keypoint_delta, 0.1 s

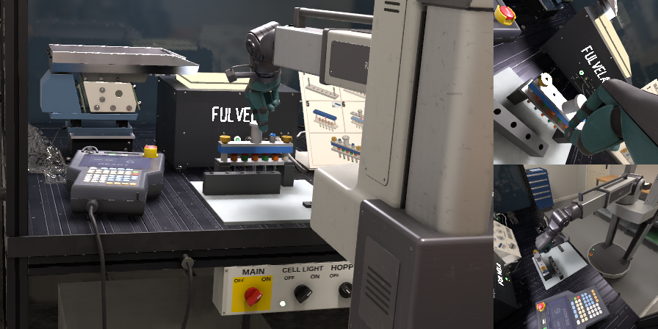R 58 348 1817, 26 96 6, -27 1 96, 0, tips 16 41 122, 17 55 121, 6 36 85, -9 32 79, -18 32 70. Base. Camera 509, 1 23 97, 100 -6 0

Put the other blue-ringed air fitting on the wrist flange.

R500500500501500496499500504t499489500i498511502m500501502r500500499l500500501 B500500500
